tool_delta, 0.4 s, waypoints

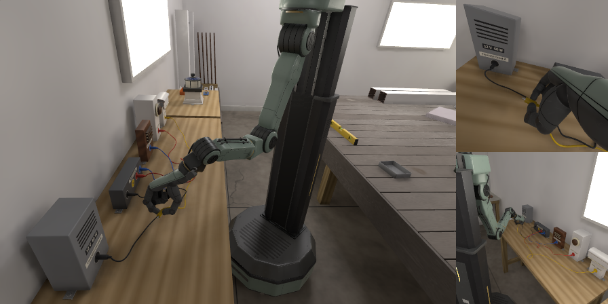R -198 570 585, -9 94 -34, -98 -3 19, 1, tips 22 41 128, 25 67 131, 8 54 76, -13 52 67. Base. Camera 627, 2 49 87, 100 -4 0

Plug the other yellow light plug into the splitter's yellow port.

R453538473478497546499t501508497i501492496m500500500r500500500 B500500500
